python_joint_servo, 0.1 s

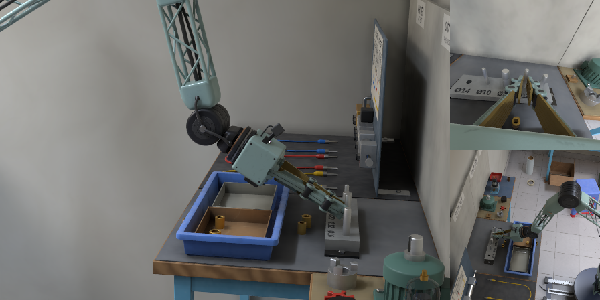R joints 5 54 111 1 -45 -2, 1033 -93 74, 86 -9 -50, -9 -100 2, 11. Torso joints 162. Camera 974 -1686 609, -11 96 -25, 99 12 1
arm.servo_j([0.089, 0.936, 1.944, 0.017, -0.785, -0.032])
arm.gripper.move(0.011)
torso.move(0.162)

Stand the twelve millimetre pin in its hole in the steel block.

arm.servo_j([0.088, 0.944, 1.942, 0.018, -0.791, -0.034])
arm.gripper.move(0.000)
